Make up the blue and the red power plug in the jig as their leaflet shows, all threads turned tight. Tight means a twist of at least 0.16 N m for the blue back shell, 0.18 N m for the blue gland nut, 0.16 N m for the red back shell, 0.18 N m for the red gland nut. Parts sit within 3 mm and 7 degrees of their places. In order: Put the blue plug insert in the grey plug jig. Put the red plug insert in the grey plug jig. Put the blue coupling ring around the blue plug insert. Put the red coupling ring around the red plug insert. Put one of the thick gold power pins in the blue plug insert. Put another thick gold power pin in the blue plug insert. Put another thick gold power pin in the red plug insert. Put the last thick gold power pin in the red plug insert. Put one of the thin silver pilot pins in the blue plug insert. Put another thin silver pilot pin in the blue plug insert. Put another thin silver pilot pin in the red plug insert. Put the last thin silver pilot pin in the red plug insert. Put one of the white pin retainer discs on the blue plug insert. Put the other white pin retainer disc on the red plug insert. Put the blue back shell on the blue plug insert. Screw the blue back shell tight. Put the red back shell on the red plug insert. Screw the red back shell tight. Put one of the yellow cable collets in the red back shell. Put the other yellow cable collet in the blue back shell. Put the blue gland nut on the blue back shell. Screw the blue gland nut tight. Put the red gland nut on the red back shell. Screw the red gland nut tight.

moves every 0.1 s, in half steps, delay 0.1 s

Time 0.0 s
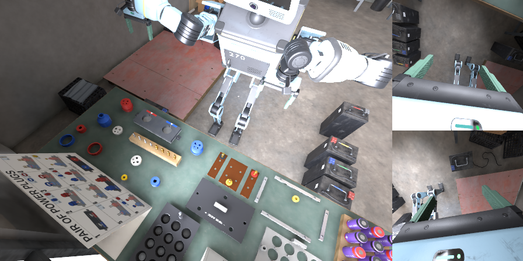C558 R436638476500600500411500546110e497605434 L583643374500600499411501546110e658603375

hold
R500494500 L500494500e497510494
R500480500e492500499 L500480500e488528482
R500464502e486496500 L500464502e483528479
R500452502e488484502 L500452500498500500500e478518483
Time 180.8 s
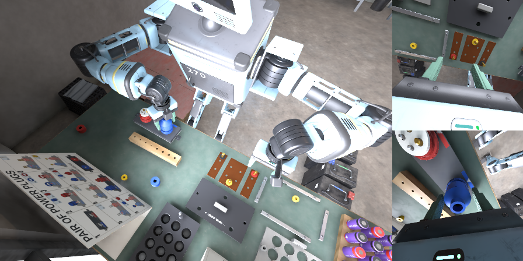C558 R474673364501600500579499562066e404617399 L561648303500600500414500551068e634609323

hold
hold
hold
R500500500500508500500
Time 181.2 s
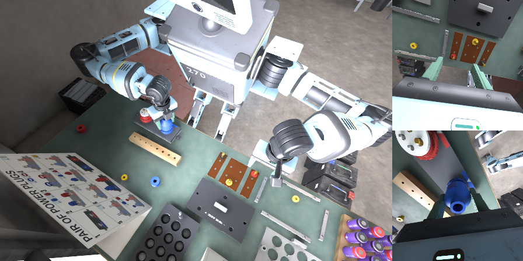C558 R474673364501600500579499562056e404617399 L561648303500600500414500551068e634609323

R500500500500544500500
R500500500500584500500e500498500
R500500500502602500500
R500500500502604500500
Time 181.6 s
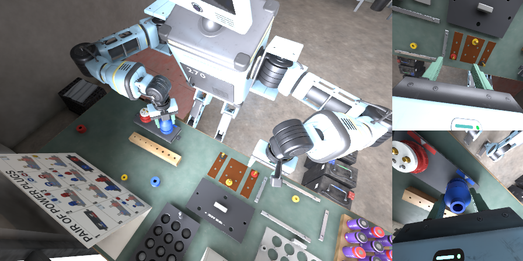C558 R473673364501600500599499515056e404617399 L561648303500600500414500551068e634609323

R500500500500604500500
R500500500500604500500
R500500500502604500500e502500498
R500500500502606500500
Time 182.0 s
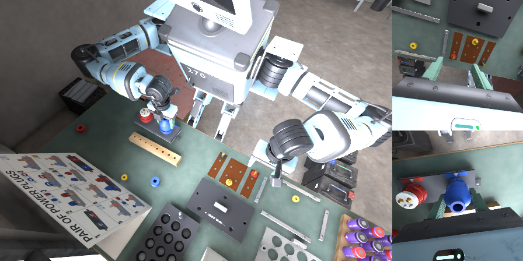C558 R473673364500600500581499441056e404618399 L561648303500600500414500551068e634609323

R500500500500606500500
R500500500500604500500
R500500500502604500500e505500497
R500500500502604500500
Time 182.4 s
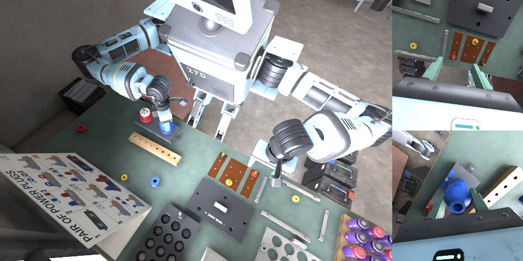C558 R473673364500600500515500401056e404619399 L561648303500600500414500551068e634609323

R500500500502604500500
R500500500502604500500
R500500500500606500500
R500500500500606500500e500502500
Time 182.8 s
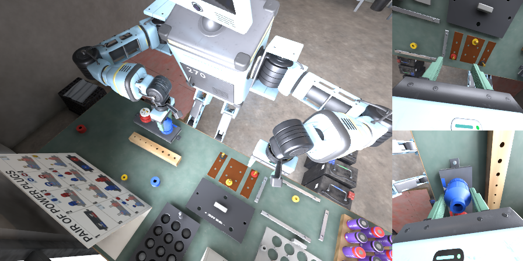C558 R473673364500600500441500420056e404621399 L561648303500600500414500551068e634609323

R500500500500604500500
R500500500502604500500
R500500500502604500500
R500500500500604500500e500504500
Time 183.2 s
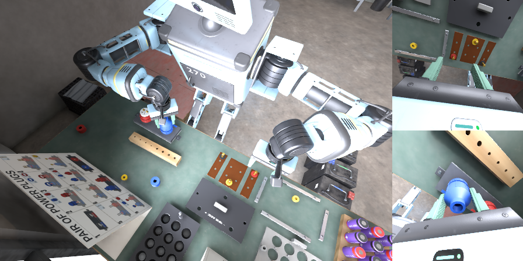C558 R473673364499600501401500485056e404622398 L561648303500600500414500551068e634609323

R502500500500604500500
R502500500500606500500
R500500500500606500500
R500500500500604500500e497504504
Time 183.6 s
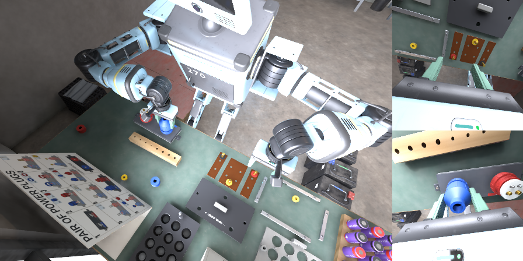C558 R473673364500600501420499560056e404624398 L561648303500600500414500551068e633609323

R500500500500604500500
R500500500500604500500
R500500500500604500500
R500500500500598500500e500504502
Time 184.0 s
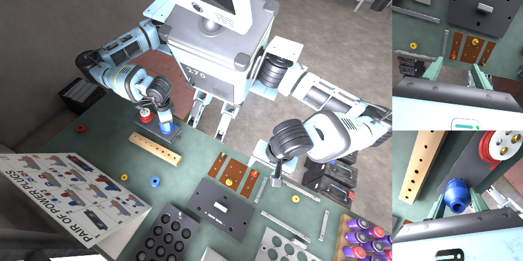C558 R473673364500600501485499599056e405626399 L561648303500600500414500551068e634609323

R500500500500562500500
hold
hold
hold
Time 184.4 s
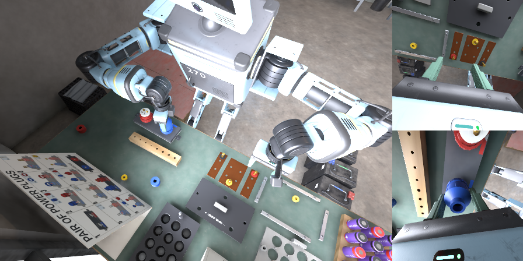C558 R473673364500600501512499599056e404626399 L561648303500600500414500551068e634609323

R500500500500500500509
hold
hold
hold
R500500500500476500500
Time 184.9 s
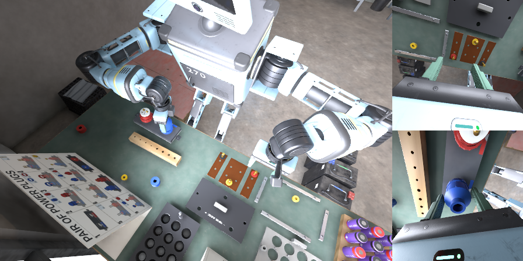C558 R473673364500600501512499599065e404626399 L561648303500600500414500551068e634609323

R500500500498434500500
R500500500498406500500
R500500500500398500500
R500500500500396500500e500488498
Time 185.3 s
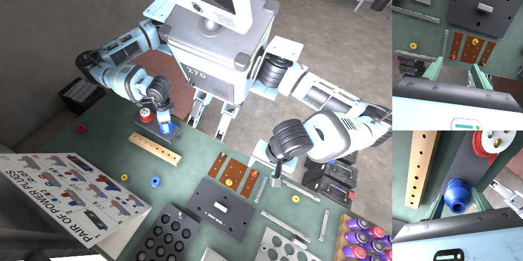C558 R473673364500600500453500588065e404625399 L561648303500600500414500551068e634609323

R500500500500396500500
R500500500500396500500
R500500500500396500500
R500500500500396500500e498488498
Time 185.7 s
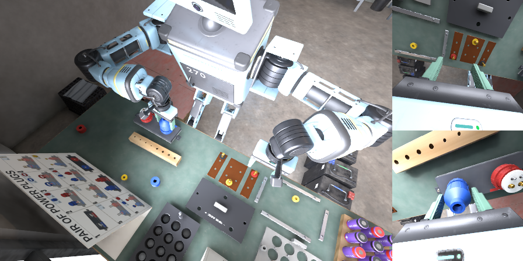C558 R473673364500600500408500539065e404623399 L561648303500600500414500551068e634609323

R500500500500394500500
R500500500500394500500
R500498500500396500500
R500500500500396500500
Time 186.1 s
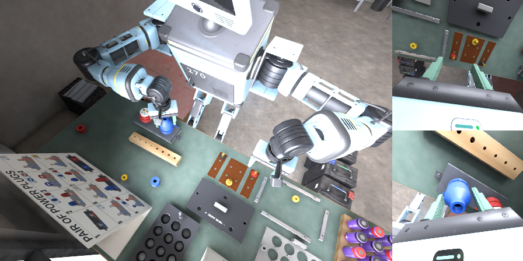C558 R473673364499600500412500453065e404622398 L561648303500600500414500551068e633609323

R500500500498396500500e498490502
R500500498498396500500
R500500500500396500500
R500500500500396500500
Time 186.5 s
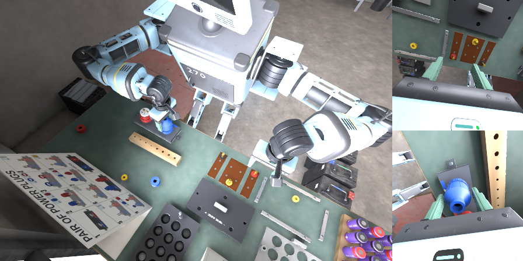C558 R474673364500600499461499408065e404620398 L561648303500600500414500551068e634609323

R500500500500396500500e498490502
R500500500500396500500
R500500500500396500500
R500500500500396500500
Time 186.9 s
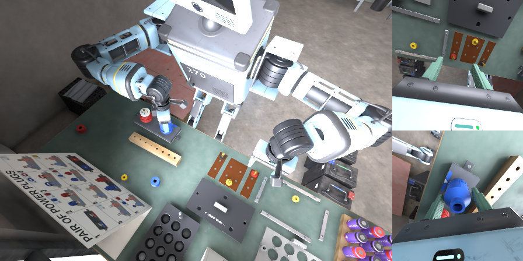C558 R474673364500600500538500407065e404619399 L561648303500600500414500551068e634609323

R500500500498394500500
R500500500498394500500e498490502
R500500500500396500500
R500500500500420500500
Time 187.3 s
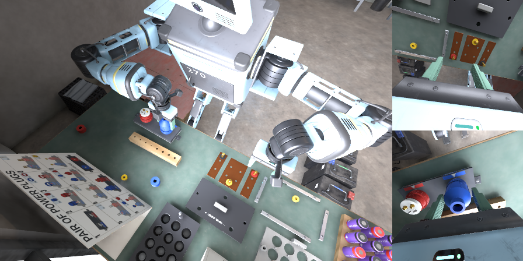C558 R473673364500600499592500462065e404617399 L561648303500600500414500551068e634609323

R500500500500460500500
hold
hold
R500500500500502500488
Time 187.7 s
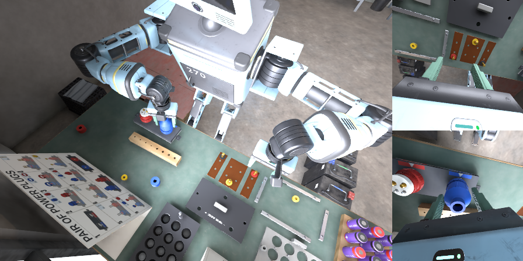C558 R473673364500600500599500488065e404617399 L561648303500600500414500551068e634609323

hold
hold
hold
R500500500500522500500
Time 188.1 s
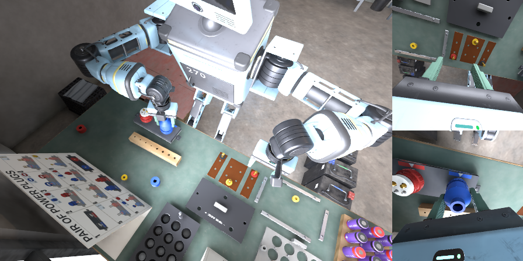C558 R473673364500600500599500488056e404617399 L561648303500600500414500551068e634609323

R500500500500562500500
R500500500500592500500
R500500500500600500500e500500500
R500500500500600500500
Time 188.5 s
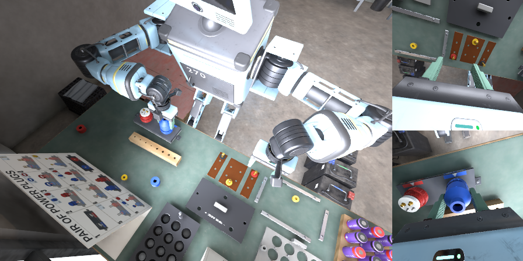C558 R473673364500600499576499435056e404618399 L561648303500600500414500551068e634609323

R500500500500602500500
R500500500500602500500
R500500500500600500500e500502498
R500500500500600498500
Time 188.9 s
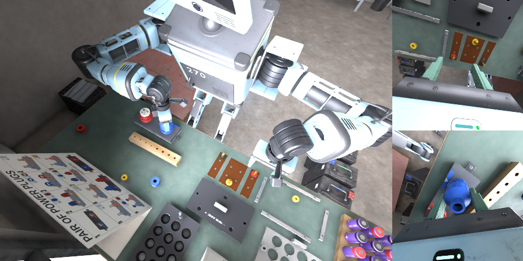C558 R473673364499600499510499401056e404619399 L561648303500600500414500551068e634609323

R500500500500602500500
R500500500502602500500
R500500500502602500500e502502498
R500500500500602500500
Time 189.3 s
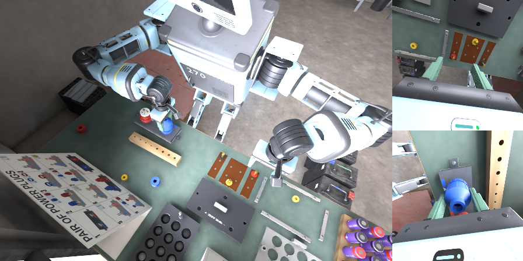C558 R473673364499600500438500421056e404621398 L561648303500600500414500551068e634609323

R500500500500600500500
R500500500500600500500
R500500500500602500500e500504500
R500500500500602500500
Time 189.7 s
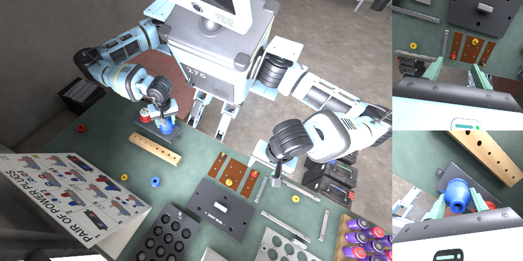C558 R473673364499600500401499485056e404622398 L561648303500600500414500551068e634609323

R500500500500600500500
R500500500500592500500
R500500500500580498500
R500500500500564500500e500500502
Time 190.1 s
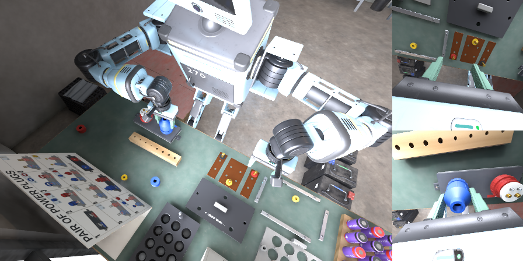C558 R473673364500600501414499551056e404624399 L561648303500600500414500551068e634609323

R500500500500548500500
R500500500500532500500
hold
R500500500500494500505
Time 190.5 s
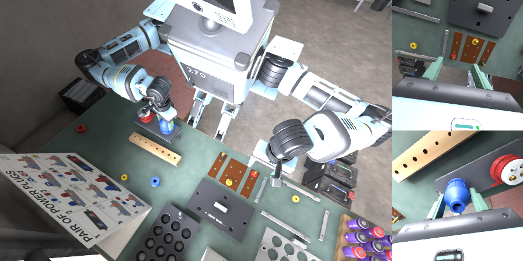C558 R474673365500600501428499569057e404624399 L561648303500600500414500551068e634608323

hold
hold
hold
hold
R500500500500500500510
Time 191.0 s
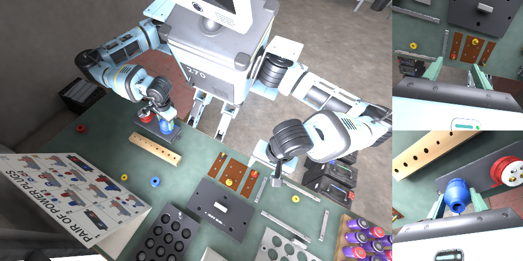C558 R474673365500600501425500566056e404624399 L561648303500600500414500551068e634608323

hold
hold
hold
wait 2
R500472500
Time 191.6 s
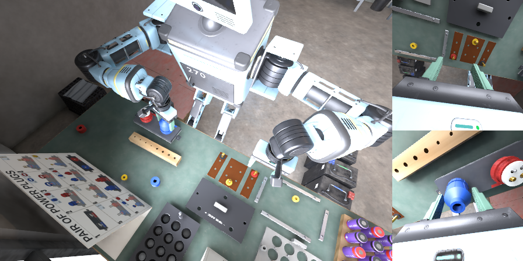C558 R474673364500600501425500566066e404624399 L561648303500600500414500551068e634608323

R498438500
R490408499500506498500
R476396501503516496500
R437412500505532495500
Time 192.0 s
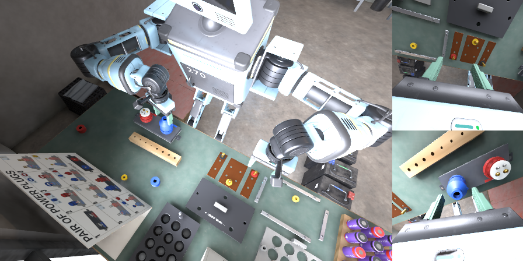C558 R471656365501600501429500570066e403615400 L561648303500600500414500551068e634608323

R403442501507544493500
R383470500507552491500e449488590
R379486498508558489500e455496593
R386496492506562489500
